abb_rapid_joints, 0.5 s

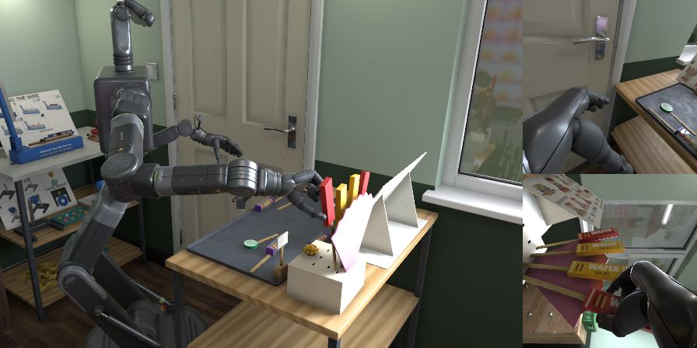R joints -18 70 33 75 116 -35 -104, 459 -697 305, 69 -47 -55, 69 66 29, 19, tips 16 22 125, 15 69 125, 6 43 68, -10 41 61, -21 40 55. L joints -20 14 9 132 26 -54 45, 381 223 141, 41 -58 -71, -87 -49 -10, 96, tips 15 12 123, 21 -106 124, 4 -106 125, -13 -107 122, -28 -104 102. Torso joints 380. Base. Camera 60 -1696 789, 22 91 -35, 97 -23 2
T_ROB_R: MoveAbsJ [-18.2,70.3,33.4,74.9,116.4,-35.3,-104.4], vmax, fine, tool0;
T_ROB_R: g_MoveTo 19.0;
T_ROB_R: Set_thumb [15.6,22.4,124.5];
T_ROB_R: Set_index [15.2,69.3,125.4];
T_ROB_R: Set_middle [6.0,43.4,68.0];
T_ROB_R: Set_ring [-10.3,40.8,61.2];
T_ROB_R: Set_little [-21.3,40.1,55.0];
T_ROB_L: MoveAbsJ [-19.8,14.1,9.0,132.1,26.5,-53.6,44.8], vmax, fine, tool0;
T_ROB_L: g_MoveTo 96.0;
T_ROB_L: Set_thumb [15.0,12.0,123.1];
T_ROB_L: Set_index [21.1,-105.7,124.2];
T_ROB_L: Set_middle [4.0,-106.2,125.3];
T_ROB_L: Set_ring [-12.6,-106.9,121.5];
T_ROB_L: Set_little [-28.1,-104.4,102.2];
Set_torso [379.9];
Set_base [0.0,0.0,0.0];

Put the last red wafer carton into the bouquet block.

T_ROB_R: MoveAbsJ [-16.6,70.2,31.3,74.2,116.9,-34.8,-105.2], vmax, fine, tool0;
T_ROB_R: g_MoveTo 4.0;
T_ROB_R: Set_thumb [16.0,28.2,123.6];
T_ROB_R: Set_index [15.7,63.9,124.3];
T_ROB_R: Set_middle [6.0,43.5,67.9];
T_ROB_R: Set_ring [-10.5,41.1,61.1];
T_ROB_R: Set_little [-20.9,40.1,54.9];
